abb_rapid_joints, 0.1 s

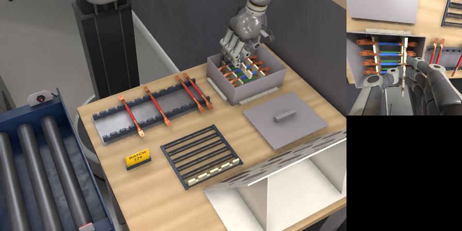R joints -36 40 -5 100 -17 55 110, 517 261 969, -7 -14 -99, -1 -99 14, 0, tips 0 -13 175, 30 11 178, 0 11 178, -30 11 178. Torso joints 863. Base. Camera 1222 -352 1714, -58 30 -75, 47 88 -1
MoveAbsJ [-35.9,40.2,-4.9,100.0,-16.6,55.3,109.5], vmax, fine, tool0;
g_MoveTo 0.4;
Set_thumb [0.0,-12.9,175.2];
Set_index [30.3,10.9,177.7];
Set_middle [0.0,10.8,177.9];
Set_ring [-30.3,10.8,177.9];
Set_torso [863.0];
Set_base [0.0,0.0,0.0];

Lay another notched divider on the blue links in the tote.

MoveAbsJ [-35.4,40.5,-4.6,100.0,-16.3,55.0,109.2], vmax, fine, tool0;
g_MoveTo 0.0;
Set_thumb [0.0,4.6,166.8];
Set_index [30.3,2.2,174.1];
Set_middle [0.0,0.9,174.0];
Set_ring [-30.3,1.2,174.2];
Set_base [0.2,0.0,0.0];
